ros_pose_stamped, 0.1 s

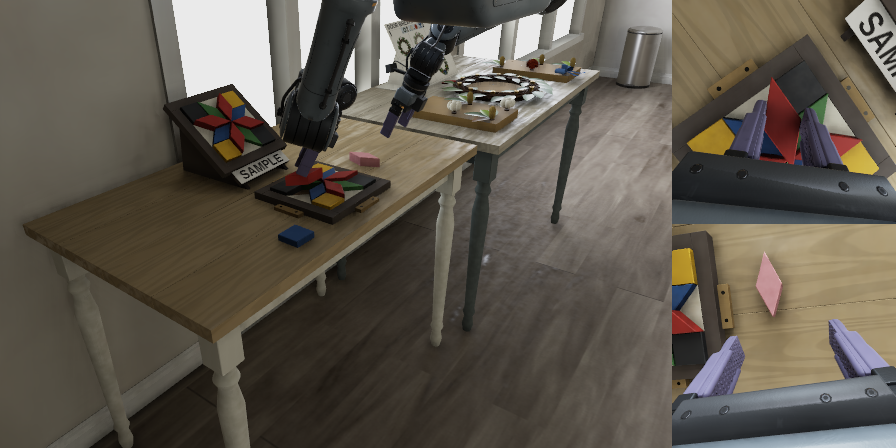R 344 -265 123, 40 6 -91, 14 -99 0, 94. L 410 42 84, 30 34 -89, 75 -66 0, 39. Base. Camera -481 926 603, 58 -66 -48, -76 -65 -2
right_pose: {position: {x: 0.3444, y: -0.2647, z: 0.1233}, orientation: {x: -0.976, y: -0.069, z: -0.206, w: 0.014}}
right_gripper: {position: 0.0940}
left_pose: {position: {x: 0.4096, y: 0.0421, z: 0.0845}, orientation: {x: -0.886, y: -0.399, z: -0.216, w: 0.097}}
left_gripper: {position: 0.0389}
base: {forward: 0.0000, left: 0.0000, turn_left: 0.000}

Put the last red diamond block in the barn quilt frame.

right_pose: {position: {x: 0.3443, y: -0.2646, z: 0.1231}, orientation: {x: -0.976, y: -0.069, z: -0.206, w: 0.014}}
left_pose: {position: {x: 0.4102, y: 0.0416, z: 0.0830}, orientation: {x: -0.884, y: -0.403, z: -0.215, w: 0.098}}
left_gripper: {position: 0.0290}
base: {forward: 0.0000, left: 0.0001, turn_left: 0.000}
